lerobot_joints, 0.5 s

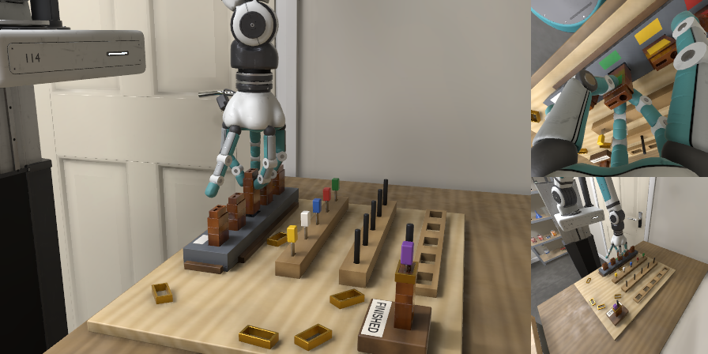R joints -24 34 127 2 20 15, 416 163 104, -3 0 -100, 99 13 -3, 15, tips 0 -16 146, 89 -29 145, 9 12 146, -9 13 145, -97 -32 142. Torso joints 809. Base. Camera 853 -639 343, -44 86 -25, 89 46 -1
{"j1.pos": -24.1, "j2.pos": 34.1, "j3.pos": 127.2, "j4.pos": 1.9, "j5.pos": 20.3, "j6.pos": 14.9, "grip.pos": 10, "thumb_x.pos": 0.0, "thumb_y.pos": -16.0, "thumb_z.pos": 146.5, "index_x.pos": 89.5, "index_y.pos": -29.3, "index_z.pos": 144.9, "middle_x.pos": 8.9, "middle_y.pos": 12.3, "middle_z.pos": 146.0, "ring_x.pos": -8.8, "ring_y.pos": 13.1, "ring_z.pos": 145.2, "little_x.pos": -96.8, "little_y.pos": -31.5, "little_z.pos": 142.1, "t1.pos": 808.6, "forward.pos": 0.0, "left.pos": 0.0, "turn_left.pos": 0.0}

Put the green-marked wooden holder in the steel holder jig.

{"j1.pos": -24.0, "j2.pos": 37.0, "j3.pos": 126.3, "j4.pos": 2.1, "j5.pos": 18.3, "j6.pos": 15.3, "grip.pos": 0, "thumb_x.pos": 0.0, "thumb_y.pos": -2.9, "thumb_z.pos": 139.2, "index_x.pos": 89.6, "index_y.pos": -29.5, "index_z.pos": 144.7, "middle_x.pos": 6.5, "middle_y.pos": 0.6, "middle_z.pos": 140.0, "ring_x.pos": -7.8, "ring_y.pos": 4.1, "ring_z.pos": 141.2, "little_x.pos": -100.3, "little_y.pos": -32.7, "little_z.pos": 139.7, "t1.pos": 808.6, "forward.pos": 0.0, "left.pos": 0.0, "turn_left.pos": 0.0}
